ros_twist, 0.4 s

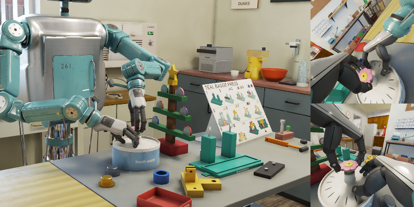R 538 -42 92, -1 66 -75, 98 17 13, 45, tips 17 17 124, 21 77 125, 4 77 125. L 533 -5 138, 0 0 -100, -91 42 0, 46, tips 15 -16 125, 22 -77 125, 4 -78 125. Base. Camera 1558 -922 488, -70 69 -19, 70 72 3

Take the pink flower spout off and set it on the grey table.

right_twist: {linear: {x: 0.000, y: 0.000, z: 0.000}, angular: {x: 0.00, y: 0.00, z: 0.00}}
right_gripper: {position: 0.053}
right_thumb: {thumb_x: -0.005, thumb_y: -0.008, thumb_z: -0.001}
right_index: {index_x: 0.000, index_y: 0.004, index_z: 0.000}
right_middle: {middle_x: 0.002, middle_y: 0.006, middle_z: 0.000}
left_twist: {linear: {x: 0.001, y: 0.000, z: 0.022}, angular: {x: 0.00, y: 0.00, z: 0.00}}
left_gripper: {position: 0.031}
left_thumb: {thumb_x: 0.000, thumb_y: 0.000, thumb_z: 0.000}
left_index: {index_x: 0.000, index_y: 0.000, index_z: 0.000}
left_middle: {middle_x: 0.000, middle_y: 0.000, middle_z: 0.000}
cmd_vel: {linear: {x: 0.000, y: 0.000}, angular: {z: 0.000}}
